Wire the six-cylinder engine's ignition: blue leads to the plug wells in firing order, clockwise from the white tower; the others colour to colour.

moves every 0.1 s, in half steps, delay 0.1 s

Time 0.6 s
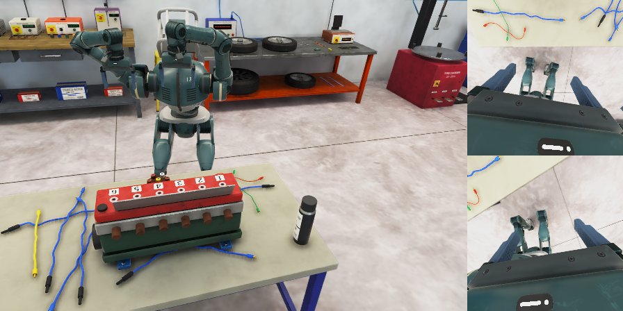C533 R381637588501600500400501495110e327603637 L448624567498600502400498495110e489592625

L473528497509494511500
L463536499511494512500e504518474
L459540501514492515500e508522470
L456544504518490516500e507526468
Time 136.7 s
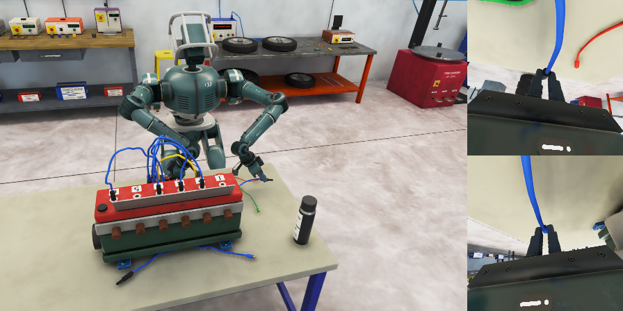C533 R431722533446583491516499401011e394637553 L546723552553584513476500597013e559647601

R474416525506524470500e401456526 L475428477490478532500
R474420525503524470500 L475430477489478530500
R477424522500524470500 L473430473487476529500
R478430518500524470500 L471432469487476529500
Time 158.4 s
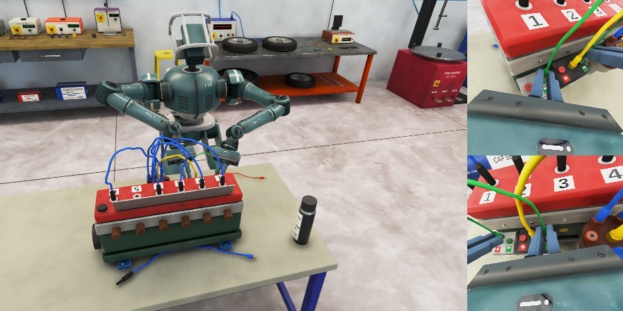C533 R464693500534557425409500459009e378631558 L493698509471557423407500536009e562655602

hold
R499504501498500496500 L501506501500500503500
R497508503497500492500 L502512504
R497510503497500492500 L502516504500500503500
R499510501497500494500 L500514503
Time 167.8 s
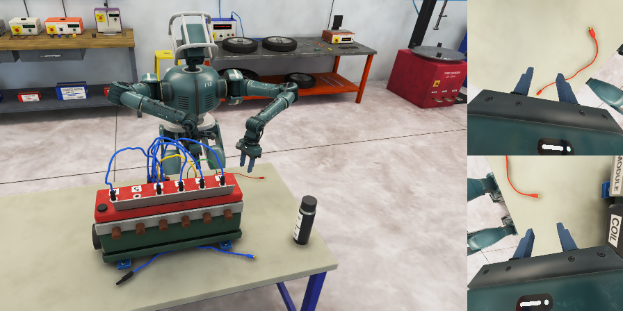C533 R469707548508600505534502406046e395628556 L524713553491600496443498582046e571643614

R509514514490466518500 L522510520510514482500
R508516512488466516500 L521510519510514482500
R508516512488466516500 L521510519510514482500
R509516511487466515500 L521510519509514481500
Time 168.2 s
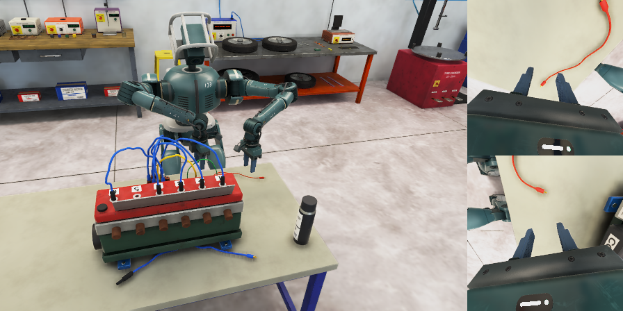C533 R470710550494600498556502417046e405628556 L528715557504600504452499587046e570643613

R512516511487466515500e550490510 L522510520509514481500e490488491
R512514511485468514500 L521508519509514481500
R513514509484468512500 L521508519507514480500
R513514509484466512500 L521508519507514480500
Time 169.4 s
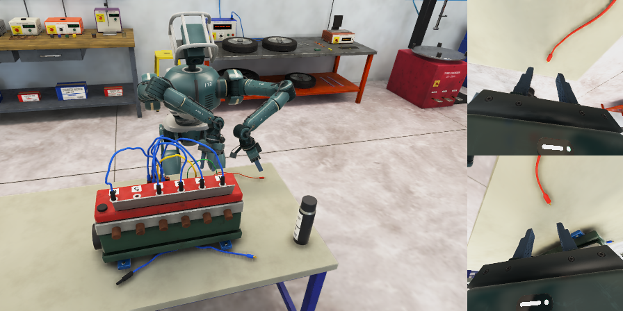C533 R480720556488588454597500476046e431625564 L541721568547588509480500598046e565640608

R518522510483470501500e529514510 L515516513502512483500
R513528506489480501500e520534496 L510524509502508489500
R507534504494490500500e506546484 L506532505501504493500
R503526500e498542482 L501526501
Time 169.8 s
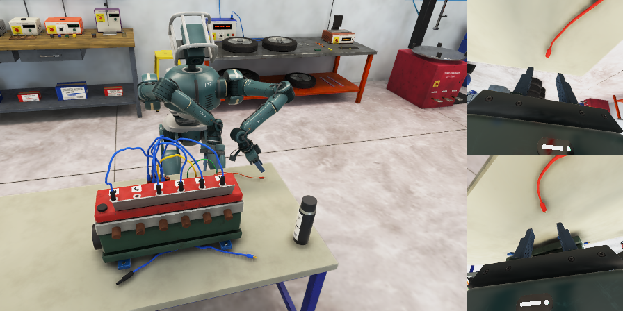C533 R483725558496582443600500493046e435631564 L544725570556582507488500599046e563642606

R500514500e494530486 L500514500
R500502500499500499500e494514492
hold
hold
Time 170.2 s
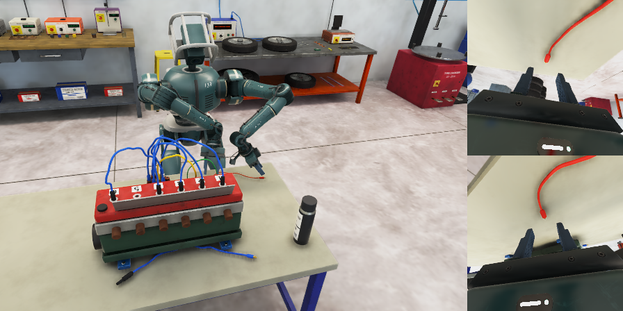C533 R484727558497582443600499494046e434635562 L544728571557582507488500599046e563643605

hold
R500512500501498501477 L503512500500502500477
R501524501501496501500 L506524500e510528504
R503532500501496501500e502534491 L506534500e510536504
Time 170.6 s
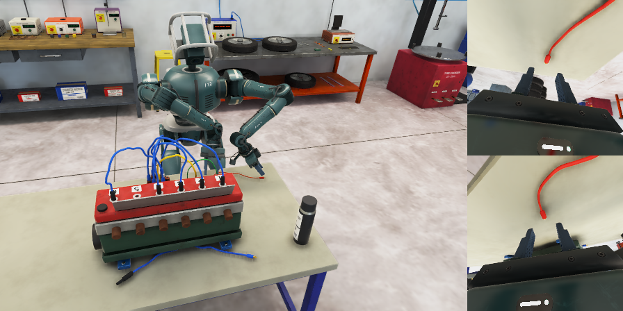C533 R483730558497582443600500495035e434636562 L545730571557582506489500599034e564645606

R503530500e496544486 L504534501e503528500
R500528500500498500500e497538489 L503528500
R501522501 L500524500
R501516501 L500516500499500501500
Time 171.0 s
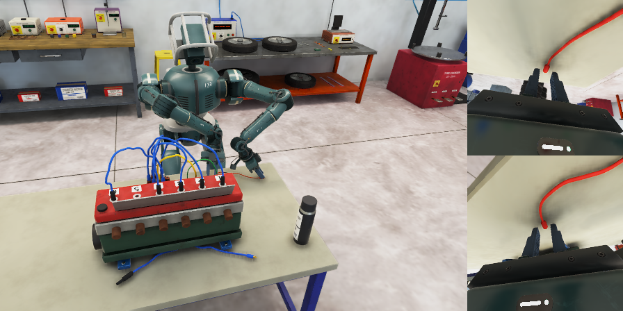C533 R484736558498582443600500497023e434643560 L546736571557582507489500599023e564649605

R500510500 L500510500
L500504500
R500502500
hold
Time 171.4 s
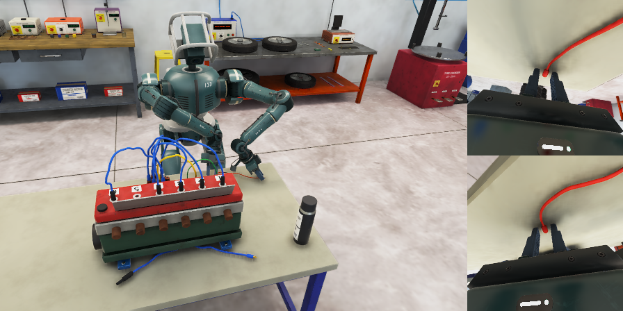C533 R484737558498582443600500497023e435644560 L546737571557582506489500599023e564650605

R500500500500500500477 L500500500500500500477
hold
hold
hold
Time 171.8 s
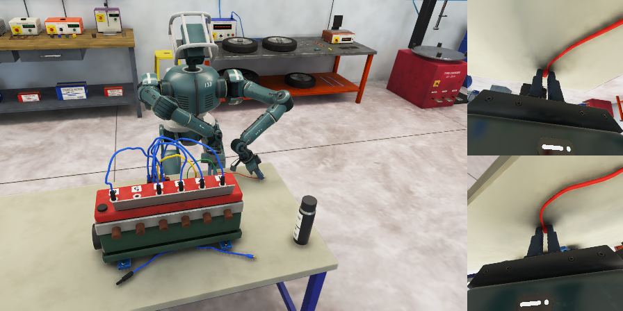C533 R484737558498582443600500497009e435644560 L546737571557582506489500599009e564650605

hold
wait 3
R500476506508502500500 L493476499499500510500
R499454510518504500500 L487454496498498520500
R495444512525514499500 L478446491496494526500
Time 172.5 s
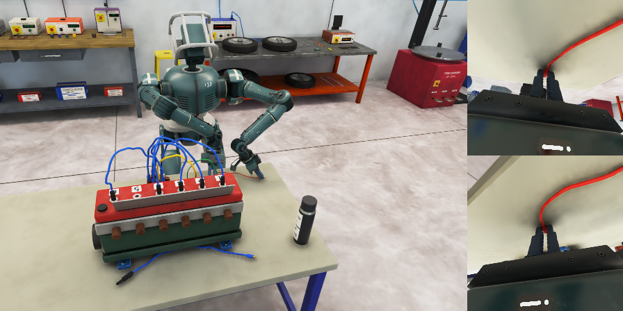C533 R484734558498584446600500496009e431641559 L545734570553584506489500599009e566648608

R490454508527524497500 L474456484496490529500
R487462502524530497500 L472464480496486529500
R486468501524532497500 L472470477496484529500
R486472501522534496500 L472474477494486527500
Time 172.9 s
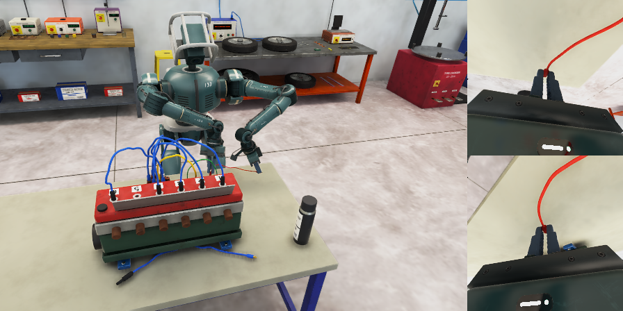C533 R482725560492593463598500479009e423638556 L539726567535593507481500598009e570645612

R487474499522536493500 L472476477494486524500
R489476501521536492500 L473478476493484523500
R490476499519534490500 L473480476491484525500
R490476499519534490500e466496493 L473480476491484525500
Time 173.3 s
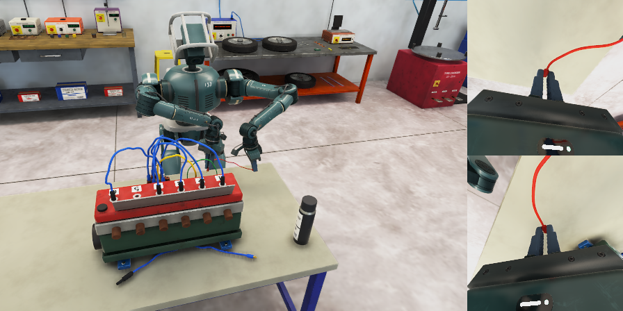C533 R479719560490598481589500455009e415639554 L534721562517598505470500595009e571645614

R490476499518534489500 L473480476491484525500
R493478496516536488500 L472480475491484525500e505500507
R493480496516536488500 L473482476489486525500e508498512
R494480495516534485500 L475482474487486523500
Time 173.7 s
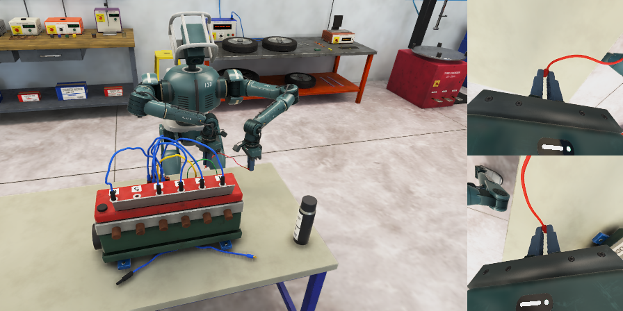C533 R477714559495600495575500434009e407639553 L528716557499600500459500591009e573646616

R494478495515534484500 L475482474487486523500
R495478493515534484500 L475482474490484523500
R495480493515534484500 L475482474487484523500
R497480492513534482500 L475482474486484522500
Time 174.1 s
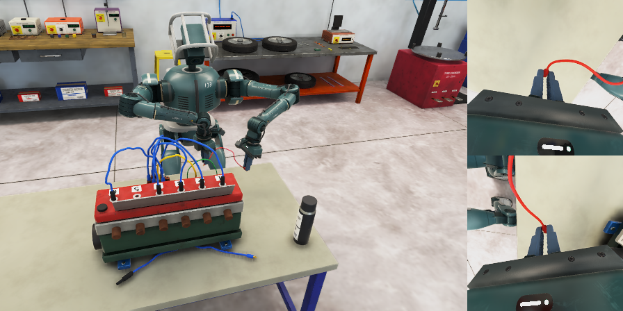C533 R476710558507600505557500418009e397640552 L522713552483598491450499586009e574647618

R497480492512534481500 L475482474486486522500
R498480490509534481500e451498504 L476482473486486522500
R497482489507534480500 L477482474484486521500
R499480486506536478500 L477482474484484521500
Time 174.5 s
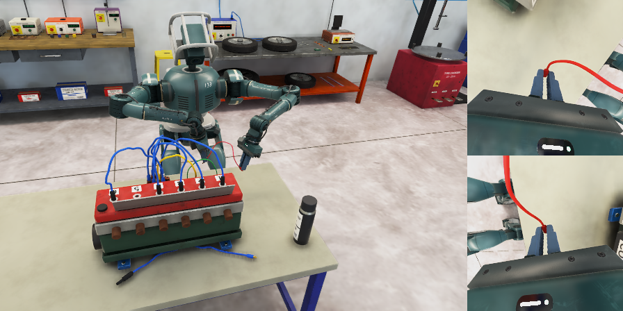C533 R475706556523597509535500406009e388641553 L517709546470593478441500580009e576649620

R499480486506534478500 L479484473484484521500
R499480483506534478500 L480484471484484518500
R497480479503534479500 L480482471482486516500
R496482478500536479500 L479482473484486515500
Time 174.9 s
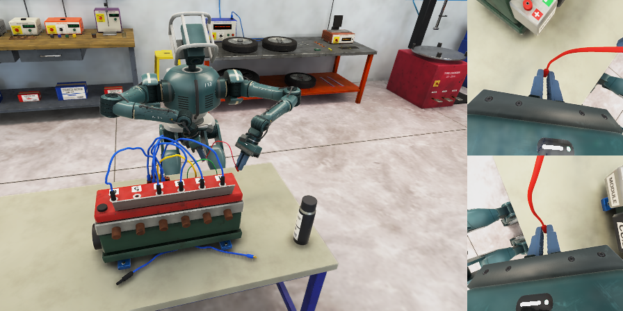C533 R475702553539592505511501401009e378642555 L513705541461585464432500573009e577652622

R496482475500536479500e461496513 L481484470485484516500
R496480472500534479500 L481484470485484514500
R497480468497534479500 L483484468485484514500e497496494
R495482466496536480500 L484484470485484511500
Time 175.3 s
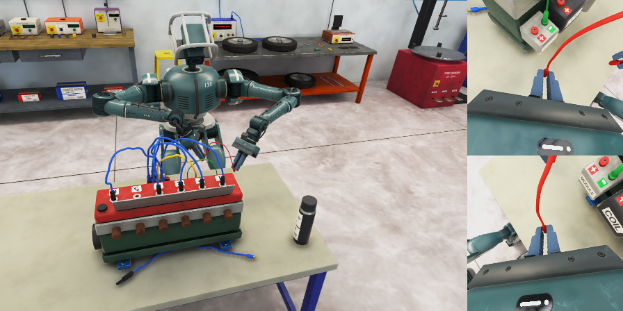C533 R474698547553585493486501401009e370642558 L509702535457576451424500565009e577652621

R494482462495536482500 L486484468486484509500
R493480456493536481500 L486486468486484509500
R493482454492536482500 L487486467489484509500
R492482449492536482500 L488486465490484508500
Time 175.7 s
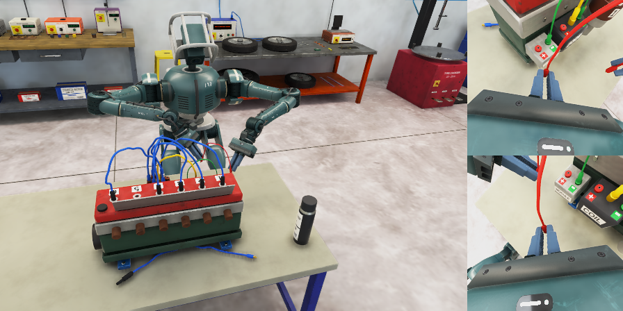C533 R473694539560576474461500408009e365643560 L506699528458567439417500556009e575652619

R492482447491536483500 L490486464490482505500
R493484442491536483500 L490490464492482503500
R495486439489538485500 L491492465492482503500
R502488429486538485500e518512489 L491492462490484505500
